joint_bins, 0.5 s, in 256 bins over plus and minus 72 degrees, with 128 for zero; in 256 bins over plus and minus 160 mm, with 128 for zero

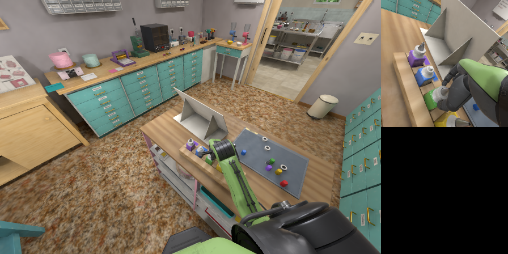R joints 0 15 127 -93 25, 448 -242 117, 0 0 -100, 94 -35 0, 23, tips 11 20 124, 19 71 126, 7 45 69, -11 42 61. Torso joints 793. Base. Head -17 46. Camera 127 -24 709, 66 -21 -72, -30 -95 0

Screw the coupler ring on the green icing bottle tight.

128 128 128 128 128 0 128 142 127 130 114 126 128 128 128 128 128 128 128 128 128 128 128 128
